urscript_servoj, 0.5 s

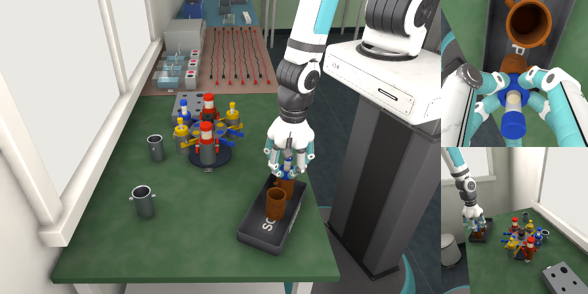R joints -14 25 141 1 13 103, 372 80 98, 0 0 -100, 1 -100 0, 30, tips 0 -22 146, 20 -7 146, 14 17 146, -15 19 146, -23 -7 146. Torso joints 765. Base. Camera 730 601 615, -27 -76 -59, -94 35 -3
servoj([-0.2484, 0.4434, 2.4616, 0.0105, 0.2327, 1.8032])
rq_move(207)
set_thumb([0.000, -0.022, 0.146])
set_index([0.020, -0.007, 0.146])
set_middle([0.014, 0.017, 0.146])
set_ring([-0.015, 0.019, 0.146])
set_little([-0.023, -0.007, 0.146])
set_torso([0.765])
set_base([0.000, 0.000, 0.0000])

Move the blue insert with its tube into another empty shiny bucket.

servoj([-0.2441, 0.1269, 2.4746, -0.0101, 0.5385, 1.8261])
rq_move(231)
set_thumb([0.000, 0.004, 0.128])
set_index([-0.018, 0.007, 0.115])
set_middle([-0.012, -0.014, 0.115])
set_ring([0.011, -0.014, 0.115])
set_little([0.017, 0.004, 0.116])
